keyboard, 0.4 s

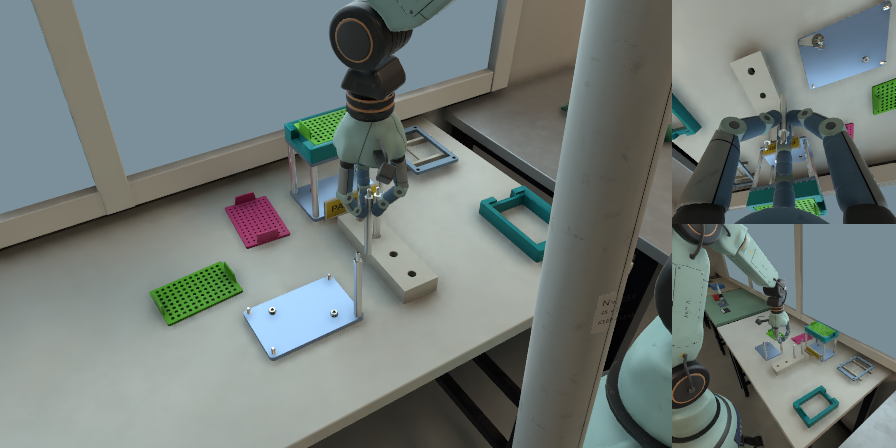R 36 496 642, 0 100 1, -94 0 34, 6, tips 0 -12 146, 10 6 146, -9 5 146. Base. Camera 634, -1 64 77, 100 2 0

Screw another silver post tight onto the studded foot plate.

> a49 f2 s23 q49 x6
